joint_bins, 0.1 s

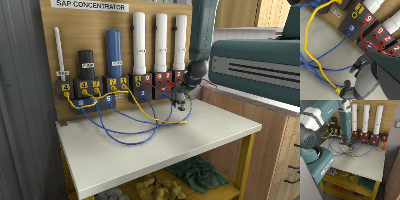R joints 9 61 117 -35 0, 536 -64 74, 0 0 -100, 99 -16 0, 12, tips 17 27 107, 17 66 108, 6 43 74. Torso joints 877. Camera -136 478 404, 82 -48 -32, -51 -86 1

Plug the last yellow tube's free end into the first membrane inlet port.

131 131 127 125 122 28 128 125 128 128 128 128 128 128 128 128
